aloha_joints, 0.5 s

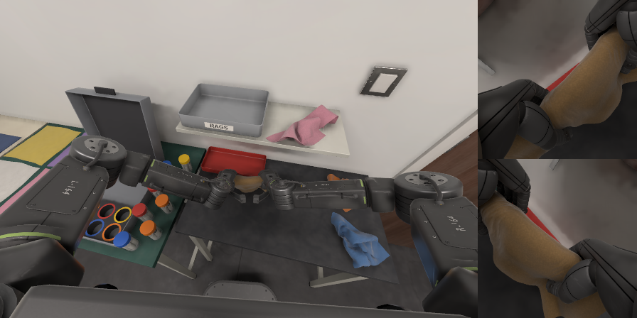R joints 65 35 -110 103 1 -55 102, 507 -67 89, 20 11 -97, 96 18 22, 7, tips 13 31 103, 18 53 105, 4 49 103, -10 48 102, -23 51 92. L joints 74 26 -122 103 4 -62 116, 502 49 89, 21 -9 -97, -97 10 -22, 22, tips 14 -22 104, 17 -58 104, 3 -55 104, -11 -56 102, -24 -64 91. Torso joints 845. Base. Camera 131 5 710, 63 4 -78, 6 -100 0
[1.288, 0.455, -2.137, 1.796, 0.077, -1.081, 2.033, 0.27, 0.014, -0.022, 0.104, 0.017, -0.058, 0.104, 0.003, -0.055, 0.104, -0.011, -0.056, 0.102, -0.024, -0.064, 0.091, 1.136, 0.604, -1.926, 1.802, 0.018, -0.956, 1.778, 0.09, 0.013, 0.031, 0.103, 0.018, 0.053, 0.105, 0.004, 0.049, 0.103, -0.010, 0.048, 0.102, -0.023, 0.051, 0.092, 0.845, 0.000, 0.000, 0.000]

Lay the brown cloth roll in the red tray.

[1.292, 0.507, -2.152, 1.636, -0.104, -0.875, 2.055, 0.09, 0.015, -0.040, 0.098, 0.017, -0.049, 0.103, 0.003, -0.054, 0.103, -0.011, -0.055, 0.102, -0.023, -0.061, 0.091, 1.087, 0.438, -1.871, 1.591, -0.069, -1.016, 1.853, 0.00, 0.015, 0.048, 0.096, 0.018, 0.043, 0.102, 0.004, 0.047, 0.103, -0.010, 0.048, 0.102, -0.023, 0.050, 0.092, 0.845, 0.000, 0.000, 0.001]
